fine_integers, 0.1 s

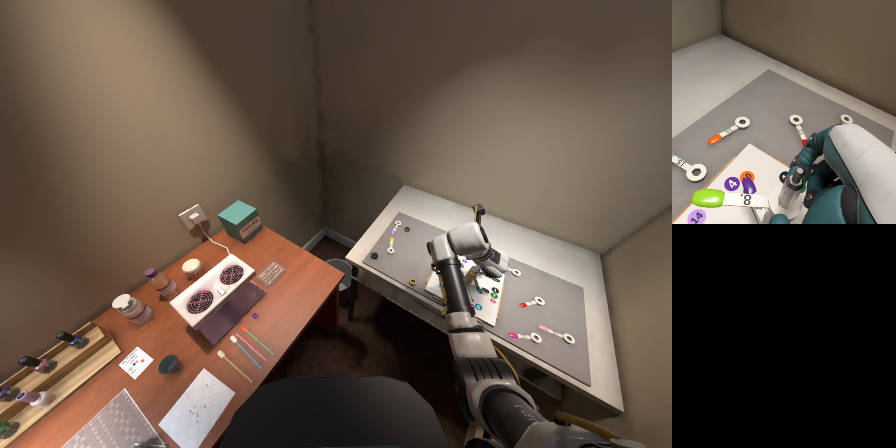R 478 -474 920, 38 -16 -91, -40 -92 0, 13, tips 17 27 106, 18 66 108, 6 45 64, -10 42 57, -22 41 52. Base. Camera 76 -6 1516, 70 -1 -71, -2 -100 0
47800,-47443,92027,29296,-6063,6414,1326,1712,2709,10618,1756,6572,10769,648,4499,6443,-1049,4250,5707,-2184,4113,5243,0,0,0

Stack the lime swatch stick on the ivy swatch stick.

47817,-47436,89032,29292,-6066,6448,0,1672,2866,10514,1798,6147,10622,650,4500,6434,-1066,4270,5668,-2123,4045,5303,-12,6,-1
